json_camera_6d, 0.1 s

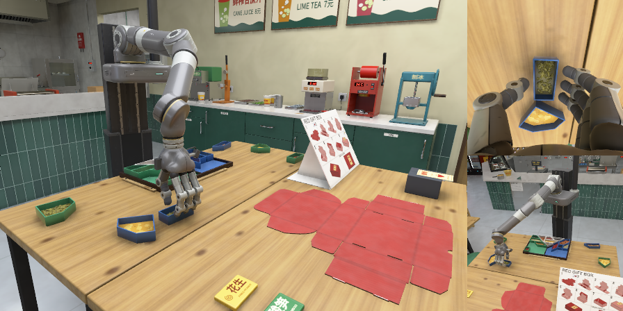R -175 144 907, 0 97 26, 75 17 -64, 61, tips 0 -44 176, 30 41 178, 0 41 178, -30 41 178. Base. Camera 448, 2 -96 -28
{"arm": {"position": [-0.175, 0.144, 0.907], "rotation": [0.659, -0.195, 0.727, 0.752, 0.174, -0.635], "gripper": 0.061, "thumb": [0.000, -0.044, 0.176], "index": [0.030, 0.041, 0.178], "middle": [0.000, 0.041, 0.178], "ring": [-0.030, 0.041, 0.178]}, "base": [0.000, 0.000, 0.000]}

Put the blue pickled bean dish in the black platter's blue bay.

{"arm": {"position": [-0.175, 0.154, 0.910], "rotation": [0.659, -0.194, 0.727, 0.752, 0.171, -0.636], "gripper": 0.061, "thumb": [0.000, -0.044, 0.176], "index": [0.030, 0.041, 0.178], "middle": [0.000, 0.041, 0.178], "ring": [-0.030, 0.041, 0.178]}, "base": [0.000, 0.000, 0.000]}
